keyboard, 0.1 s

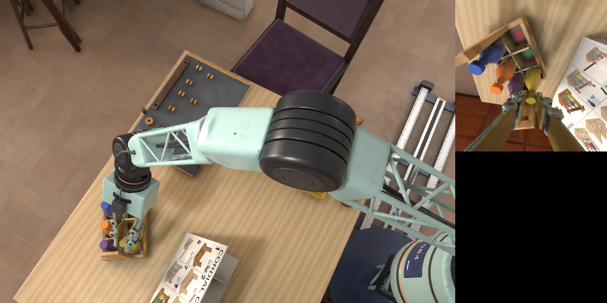R -300 1112 121, -25 81 -53, 90 -1 -43, 23. Base. Camera 1276, 0 94 33, 100 0 0

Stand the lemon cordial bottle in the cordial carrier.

> f1 z10
